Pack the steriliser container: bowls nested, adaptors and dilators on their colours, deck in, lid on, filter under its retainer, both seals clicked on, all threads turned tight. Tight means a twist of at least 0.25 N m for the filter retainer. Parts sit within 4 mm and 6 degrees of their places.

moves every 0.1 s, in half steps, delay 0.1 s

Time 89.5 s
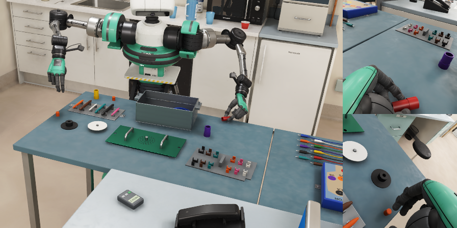C527 R386697688500600500507500400025t515527625i524567626m506566625r490540566l479539560e360645793 L584722685439573470456500590005t516468624i516439625m507456566r490459559l478459553e602655799

L501484480511498479500e527412443
L496494473512500478500e526424439
L491492468512502474500e519478458
L495492465513500468500
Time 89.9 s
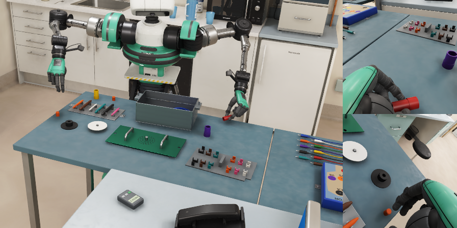C527 R386697687500600500507500400025t515527625i524567626m506566625r490540566l479539560e360645793 L583720680451584478458499591005t516468624i516439625m507456566r490459559l478459553e607643788

L502488464513498466500
L500488464515498466500
L498490463516498464500
L496490463516498464500t500495499i501505498
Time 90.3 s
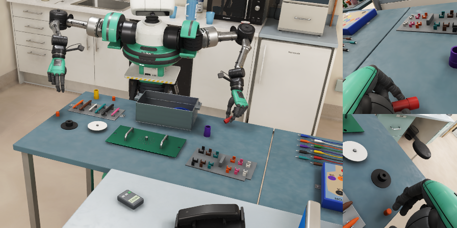C527 R386697688500600500507500400025t515527625i524567626m506566625r490540566l479539560e360645793 L584719672475596488457500590005t516468624i516439625m507456566r490459559l478459553e611647778

L496490463516500464500t500496499
L495492465516500464500l500500501
L495492465515500466500t500495499i500504499
L493492465517500466500t500494499i500505499r500499500l501500500
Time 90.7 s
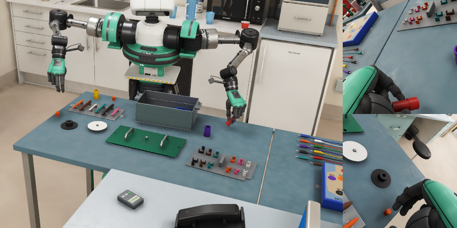C527 R386697687500600500507500400025t515527625i524567626m506566625r490540566l479539560e360645793 L584718665500600499457501590005t515469624i516440625m507456566r490459559l478459554e614649761

L493494465518500464500t500495499i500504499
L493494465518500464500t500495499i501505499
L493494465515500466500t500494498i501506498r500500499
L495496465515500466500t500495499i501505499m500500499l500500499
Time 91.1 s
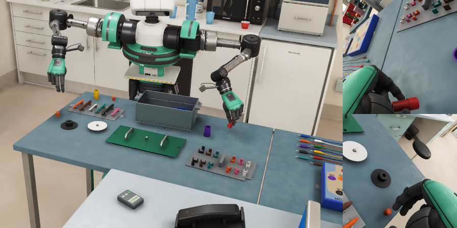C527 R386697687500600500507500400025t515527625i524567626m506566625r490540566l479539560e360645793 L584716658526596511458501591005t515468624i516440625m507456566r490458559l479459554e612653742

L495496465518502464500
L493496465518502464500m500499500
L493496465515500466500t501494498
L495498467515500466500t501495499m500500501l500500501e460510429
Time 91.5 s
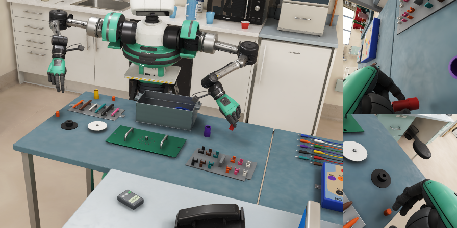C527 R386697687500600500507500400025t515527625i524567626m506566625r490540566l479539560e360645793 L584715650549584522459500591005t515468624i516439626m507455566r490459558l478459553e605657726

L497498469515500468500t501496499r500500501e459504435
L496498471513500470500
L497512481507502479500
L498524490504502490500
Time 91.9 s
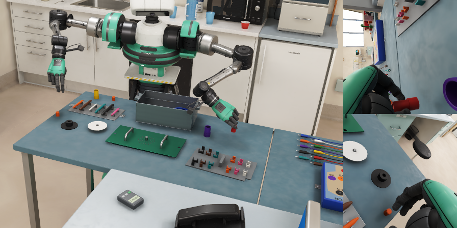C527 R386697687500600500507500400025t515527625i524567626m506566625r490540566l479539560e360645793 L584716645566570529459501591005t515468624i516439626m507456566r490459559l478459554e597658714

L500520498
L500508500500500498500
L500500500
hold
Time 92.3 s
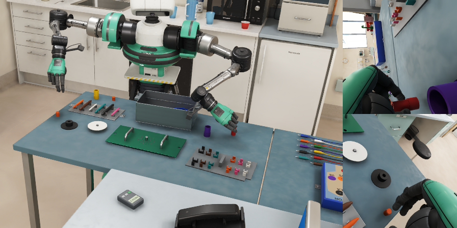C527 R386697687500600500507500400025t515527625i524567626m506566625r490540566l479539560e360645793 L584718644567568529459501591005t515468624i516439626m507456566r490459559l478459554e596659713

hold
L500504500494500499500
L498508500490500496500
L498512500492500497500
L498512500
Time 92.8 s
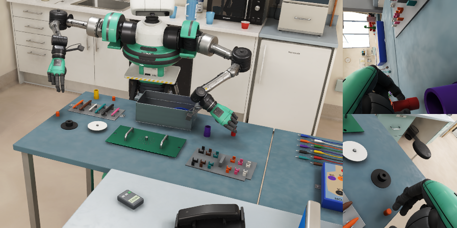C527 R386697687500600500507500400025t515527625i524567626m506566625r490540566l479539560e360645793 L584719644568569526459505591005t515468624i516439626m507456566r490459559l478459554e596660713

L500512500
L500510500
L500506500
hold
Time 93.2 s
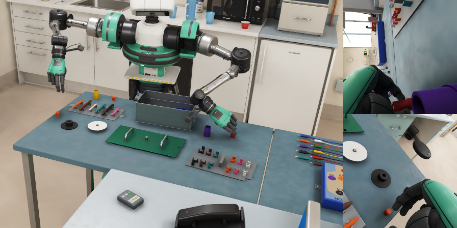C527 R386697687500600500507500400025t515527625i524567626m506566625r490540566l479539560e360645793 L584722644568569526459506591005t515468624i516439626m507456566r490459559l478459554e596661713

hold
Lt501497499i500503499
Lt500499500i500501500
Lt500501500i500499500
Lt500501500i500499500
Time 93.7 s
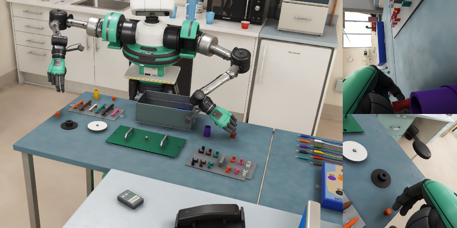C527 R386697687500600500507500400025t515527625i524567626m506566625r490540566l479539560e360645793 L583722644568569526459506591006t515469624i516439626m507456566r490459559l478459554e596661713

Lt500502500i500498500
Lt500503500i500497500
Lt500506500i499493500m500500502r500500501l500501501
Lm500501503r500501503l500500502
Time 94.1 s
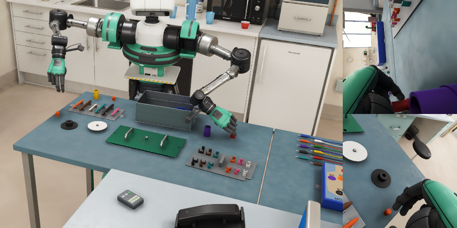C527 R386697687500600500507500400025t515527625i524567626m506566625r490540566l479539560e360645793 L583722644568569526459506591010t515471624i516436626m507456567r490459559l478459554e596661713

Lm500501505r500501505l500500502
Lm500500505r500501505
Lm500500502r500500502l500500502
Lm500500502r500500502
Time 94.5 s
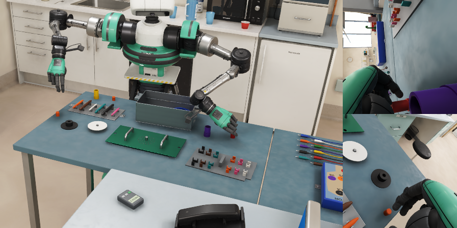C527 R386697687500600500507500400025t515527625i524567626m506566625r490540566l479539560e360645793 L583722644568569526459506591017t515476624i515431626m507457572r490460565l478459556e596661713

hold
Ll501500501
Lm499499501l501502502
Ll500501501
L500498500l500501501
L500494500
L500488502l501500501
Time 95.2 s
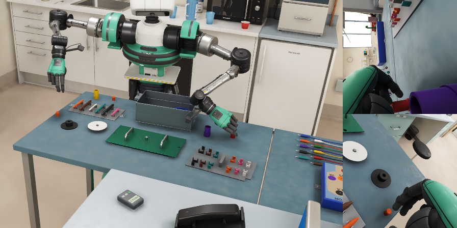C527 R386697687500600500507500400025t515527625i524567626m506566625r490540566l479539560e360645793 L583722644568569526459506591017t515476624i515430626m506456574r490460566l478461559e596661713

L500482502
L500476500
L500468500
L500460502
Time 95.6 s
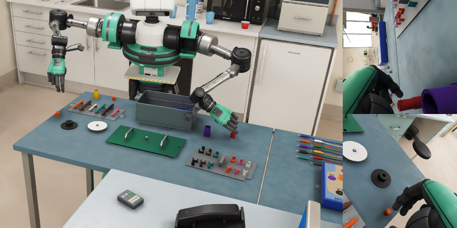C527 R386697687500600500507500400025t515527625i524567626m506566625r490540566l479539560e360645793 L583718644568569526459506591017t515476624i515430626m506456574r490460566l479461560e597659713

L500460502
L500464500
L502480500
hold
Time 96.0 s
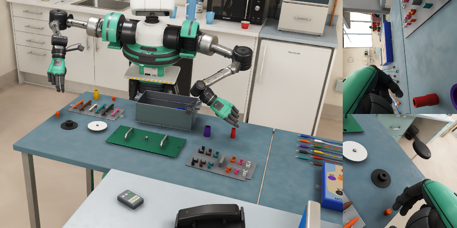C527 R386697688500600500507500400025t515527625i524567626m506566625r490540566l479539560e360645793 L583710644568569526459506591017t515476624i515430626m506456574r490460566l479461560e598658714

L500500500
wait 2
Lt500505501i501494501m500500506
Lt500516502i502482502m499496523
Lt500528500i505472500m499473543
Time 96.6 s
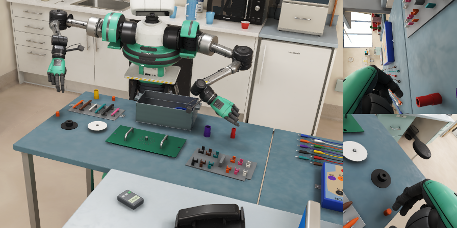C527 R386697687500600500507500400025t515527625i524567626m506566625r490540566l479539560e360645793 L584710644568569526459506591022t515479625i516426627m506457578r490460566l479461560e598658714

Lt501530498i504474498m500449543
Li506483497m501444525
Lm501466505
Lm501484499
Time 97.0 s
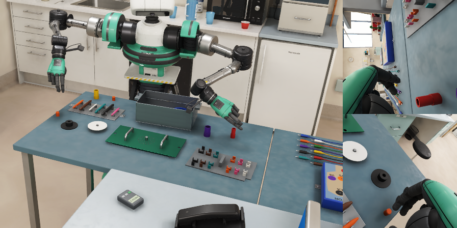C527 R386697687500600500507500400025t515527625i524567626m506566625r490540566l479539560e360645793 L584710644568569526459506591096t515510624i522396625m506402627r490460566l479461560e598658714

hold
hold
hold
L500498500502508502500t500492501i500507501m500504500
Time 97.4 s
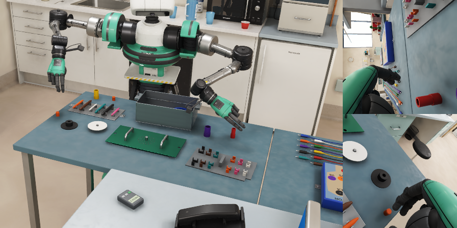C527 R386697687500600500507500400025t515527625i524567626m506566625r490540566l479539560e360645793 L583710644568569526459506591096t515512623i523394624m506394625r490460566l479461560e598658714

L502498502503516505500t500486501i500512501m500510500
L502498502503522509500t499485501i500514501m500512500
L504500503504528511500t499488500i500512500m500512500
L504500503506532511500t500488500i500511500m500512500
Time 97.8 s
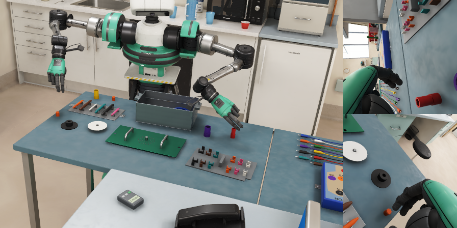C527 R386697687500600500507500400025t515527625i524567626m506566625r490540566l479539560e360645793 L584710644568572517474502597071t515495625i523411626m506407625r490460566l479461560e602656720

L503500505508534511500t500487500i500510500m500512500
L503500505508534511500t500488500i500511500m500512500
L504498503506534511500t500490500i500511500m500512500
L504500503506534513500t500498500i500505500m500510500
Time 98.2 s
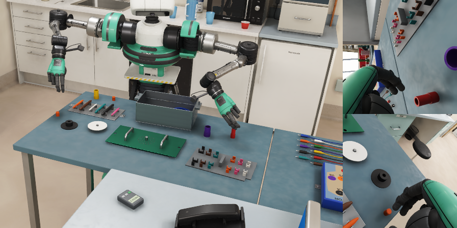C527 R386697687500600500507500400025t515527625i524567626m506566625r490540566l479539560e360645793 L584710644565576504499495600042t515481625i523425626m506422625r490460566l479461560e607655730

L504500503508534513500t500498500i500504500m500505500
L504500503508534511500m500501500
L504500503508534511500t500493499i500505499m500502499r500500498l500500498
L504500503508534513500t500499500i500501500m500501500r500500499l500501500
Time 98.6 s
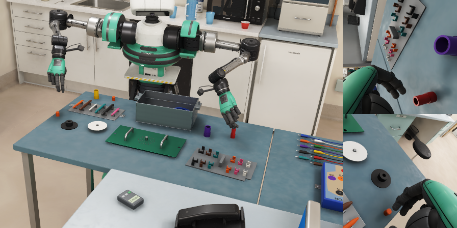C527 R386697687500600500507500400025t515527625i524567626m506566625r490540566l479539560e360645793 L584710644558582494525490596034t515478624i523429625m506428625r490460566l479461559e611653739

L504500503506534513500m500501500r500500501
L504500503506534513500t500502500r500500501l500500501
L504500503508536511500
L504500503508536511500
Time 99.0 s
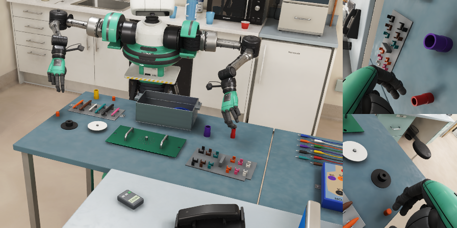C527 R386697688500600500507500400025t515527625i524567626m506566625r490540566l479539560e360645793 L584710645547587485550488586034t515478624i523429626m506428625r490460566l479461560e612652746

L504500503508534513500
L504500503508534513500e504504513
L504500503508536513500
L504498501508536511500
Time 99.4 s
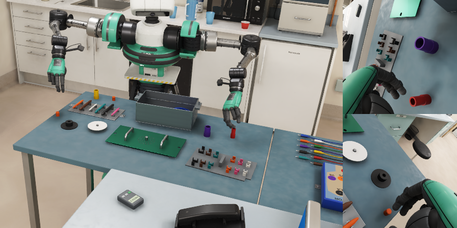C527 R386697688500600500507500400025t515527625i524567626m506566625r490540566l479539560e360645793 L585711645534592479571489570034t515478624i523429626m506428625r490460566l479461560e613652749

L502498500506536511500
L502500502506536513500
L502500502508534513500
L502498500508534513500
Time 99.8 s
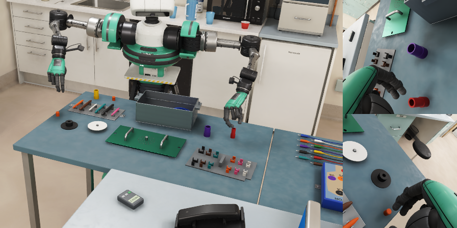C527 R386697688500600500507500400025t515527625i524567626m506566625r490540566l479539560e360645793 L585711645521595477587493550034t515478624i523429626m506428625r490460566l479461560e612652747

L502498500506536511500
L502500500506534511500
L502500500506530511500
L502500500505522507500
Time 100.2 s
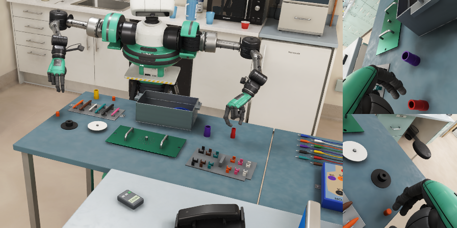C527 R386697687500600500507500400025t515527625i524567626m506566625r490540566l479539560e360645793 L585711645507597479596499527034t515478624i523429626m506428625r490460566l479461560e611653741

L500498500503514505500
L500498500502508502500
hold
hold
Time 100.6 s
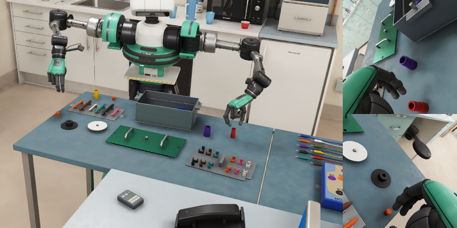C527 R386697687500600500507500400025t515527625i524567626m506566625r490540566l479539560e360645793 L585711645504598480598500520034t515478624i523429626m506428625r490460566l479461560e610653738

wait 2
L500510500t500495500i500506500m500505500
L502520500
L502528500i500506500m500505500
L500530500t500496500i500506500m500505500
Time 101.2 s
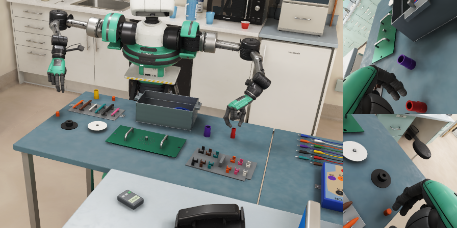C527 R386697687500600500507500400025t515527625i524567626m506566625r490540566l479539560e360645793 L585713645504598480598500520025t515474624i523434626m506433625r490460566l479461560e610654738

L500526500500500498500i500506500m500505500
L500518500t500496500i500506499m500505500
Lt500496500i500506499m500505500
L500502502t500496500i500505500m500505500
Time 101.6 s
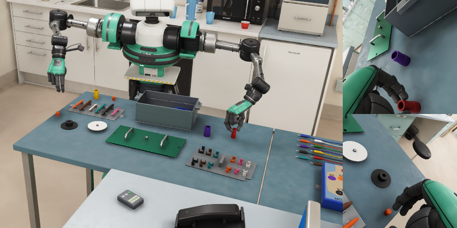C527 R386697687500600500507500400025t515527625i524567626m506566625r490540566l479539560e360645793 L586718645505598480598499520014t515470624i523442625m506439625r490460566l479461560e610654737

L500500502t500501500i500504500m500505500
Lt500497499i500500499m500501499
Lt501491498i499501499m500503498r500500498l500500499
L500496500t501485496i499503499m500504498r500500497l501500497
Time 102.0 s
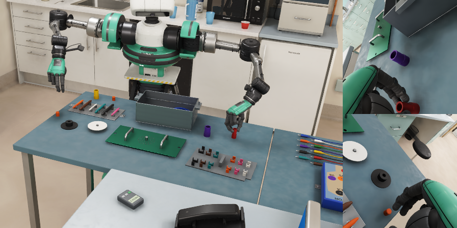C527 R386697688500600500507500400025t515527625i524567626m506566625r490540566l479539560e360645793 L585718645505598480598499520012t515470624i524445625m506441625r490460566l479461560e610654737

L500478500t501485496i499506498m500507497r500500497
L500454502i499507498m499508497r500500497l501499497
L497428504m499509496r500500497
L489412506500504500500r500500497l500500498
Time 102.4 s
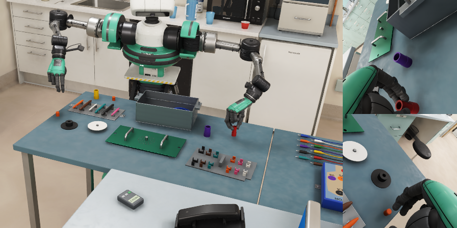C527 R386697687500600500507500400025t515527625i524567626m506566625r490540566l479539560e360645793 L585712645505598480598499520009t516467624i524445625m506441626r490460562l479460556e611653739

L464414513500514500500r500500497l500500498
L440426521500524500500
L419450528500532500500r500499497l500499498
L408472532500536500500
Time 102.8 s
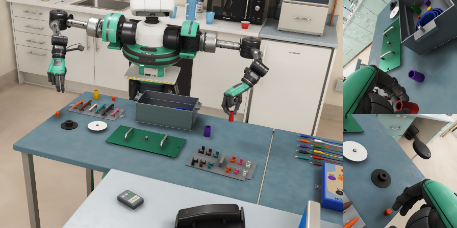C527 R386697687500600500507500400025t515527625i524567626m506566625r490540566l479539560e360645793 L576695648502598479600500508009t516467624i523445625m506441625r490460559l479460554e611652738

L404482534502536500500
L404484534502536500500r500499499l500499498e494494475
L402484533500538502500e490492470
L404484534500538502500e487490464
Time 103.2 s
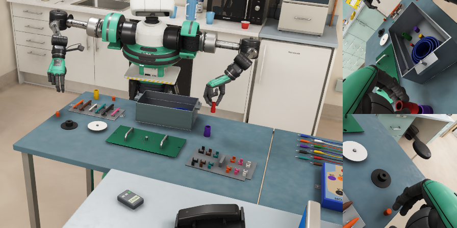C527 R386697687500600500507500400025t515527625i524567626m506566625r490540566l479539560e360644793 L555691655497598479598499481009t515467624i523445625m506441625r490459557l478459551e609651733

L404486534502538500500t500486496r499499499e482492457
L402482531500538500500
L402482531500536502500
L404484534500536502500
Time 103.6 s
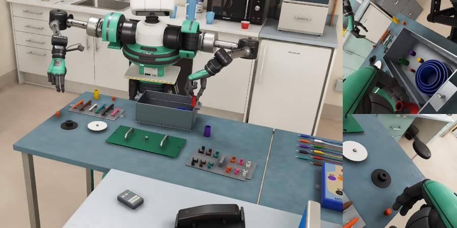C527 R386697687500600500507500400025t515527625i524567626m506566625r490540566l479539560e360645793 L534688663491598481589499454008t515467624i523445625m506441625r490458556l478458551e604649724

L404484534500538500500
L404486534500538500500e457486441
L406500530500534502500
L415520527500532502500
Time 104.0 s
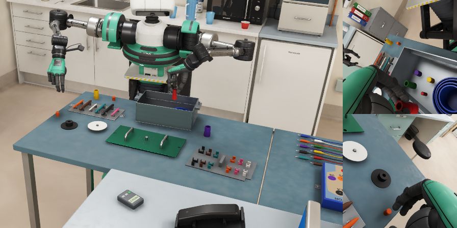C527 R386697688500600500507500400025t515527625i524567626m506566625r490540566l479539560e360645793 L513685670486598484573500432008t515467624i523445625m506441625r490458556l478458551e595647711

L442550519500522500500
L470574510500512500500
L489584504e493522493
L498582502e500520500
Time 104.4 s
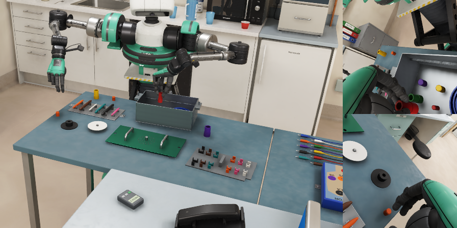C527 R386697687500600500507500400025t515527625i524567626m506566625r490540566l479539560e360645793 L502697674484598486563500422008t515467624i523445625m506441625r490458556l478458551e590651706

L500566500
L500546500
L500524500
L502508500
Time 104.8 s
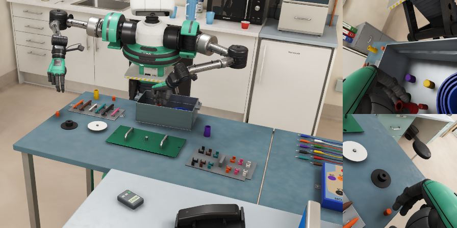C527 R386697687500600500507500400025t515527625i524567626m506566625r490540566l479539560e360645793 L502709674483598486563500422008t515467624i523445625m506441625r490458556l478458551e590654706

hold
hold
L500498502502500500500
L499500504507500497500
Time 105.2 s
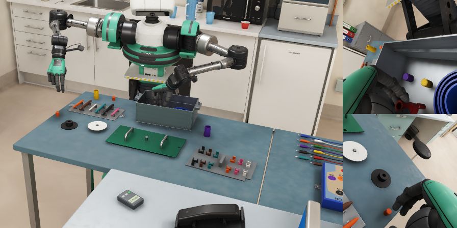C527 R386697687500600500507500400025t515527625i524567626m506566625r490540566l479539560e360645793 L502710674483598487563500422008t515467624i523445625m506441625r490458556l478458551e590654706

L499502504511500492500
L499506504
L500510500
L502512500
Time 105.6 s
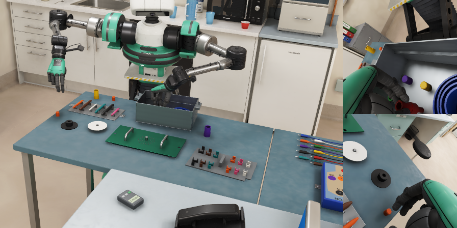C527 R386697687500600500507500400025t515527625i524567626m506566625r490540566l479539560e360645793 L502711675487599492563502422008t515467624i523445625m506441625r490458556l478458551e588655704

L502510500t499487496r500499500
L500510502
L500510500
L500510500
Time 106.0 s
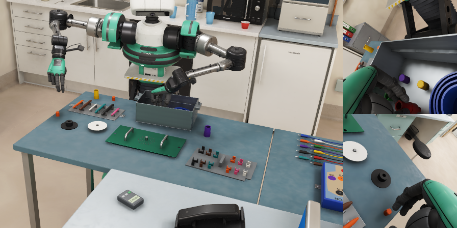C527 R386697687500600500507500400025t515527625i524567626m506566625r490540566l479539560e360645793 L502714675487599492563502422008t515467624i523446625m506441625r490457556l478458551e588656704

L500510500
L500510500
L500510500
L500512500
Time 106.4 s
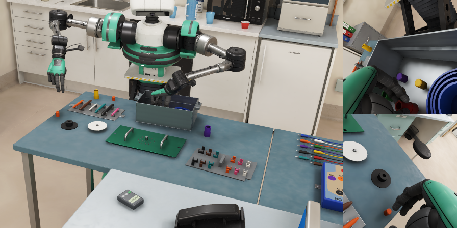C527 R386697687500600500507500400025t515527625i524567626m506566625r490540566l479539560e360645793 L502716675487599492563502422008t515467624i523446625m506441625r490457556l478458551e588657704

L500510500
L500506500
hold
hold
Lt500493498i499503499m500504498
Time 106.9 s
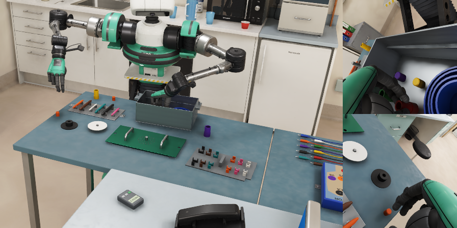C527 R386697688500600500507500400025t515527625i524567626m506566625r490540566l479539560e360645793 L502717675487599492563502422008t515467624i523446625m506441625r490457556l478458551e588657704

Lt501500500i500500501m500501500
Lt500501500i500499500m500499500
Lt500501500i500498500m500498500
Lt500502500i500498499m500498500
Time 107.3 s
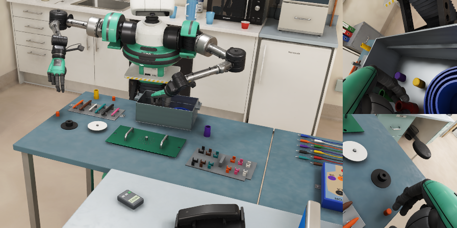C527 R386697688500600500507500400025t515527625i524567626m506566625r490540566l479539560e360645793 L502717675487599492563502422012t515469625i523444626m506439626r490457556l478458551e588657704

Lt500502500i500497500m500497500
Lt500507500i500489500m500492500r500502503l500501503
Lt500512500i500484500m500488500r500503504
Lt500511500i500484500m500488500r500502506l501502506
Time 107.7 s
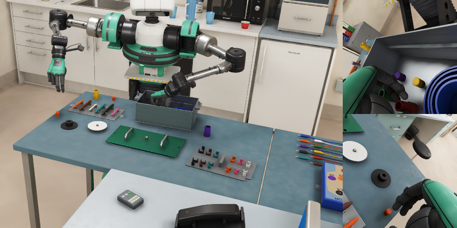C527 R386697687500600500507500400025t515527625i524567626m506566625r490540566l479539560e360645793 L502717675487599492563502422029t515476625i523433625m506431626r490459559l478459553e588657704

hold
Ll500500503
Lr500500502l500500502
Lr500500502
Lr500500502
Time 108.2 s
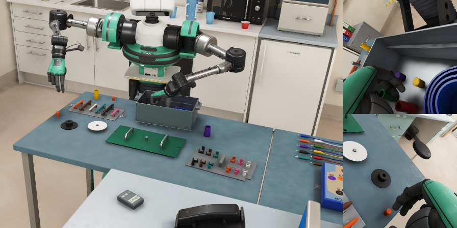C527 R386697687500600500507500400025t515527625i524567626m506566625r490540566l479539560e360645793 L502717675487599492563502422044t515483625i524424625m506424626r490460565l478461559e588657704

Lr500500502l501500501
L500498500
L500488500
L500468500e502484500
L502446500e502476500
L504424501e504474503
